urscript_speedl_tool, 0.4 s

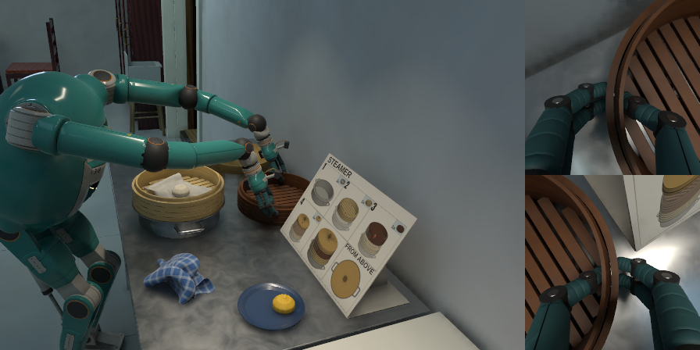R 73 711 1261, 47 88 -8, -16 0 -99, 9, tips 0 -15 145, 12 11 147, -12 11 146. L 115 715 1538, 46 88 -6, -16 1 -99, 9, tips 0 15 145, 12 -11 146, -12 -11 146. Base. Camera 764, 2 42 91, 100 -6 0

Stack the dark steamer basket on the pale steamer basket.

speedl(in_tool([0.066, -0.001, -0.123, 0.00, 0.00, 0.00]), a=5) # right
rq_move(255) # right
set_thumb([0.000, 0.000, 0.000]) # right
set_index([0.000, 0.000, 0.000]) # right
set_middle([0.000, 0.000, 0.000]) # right
speedl(in_tool([0.064, 0.000, -0.122, -0.01, 0.00, -0.01]), a=5) # left
rq_move(255) # left
set_thumb([0.000, 0.000, 0.000]) # left
set_index([0.000, 0.000, 0.000]) # left
set_middle([0.000, 0.000, 0.000]) # left
set_base([0.000, 0.000, 0.000])
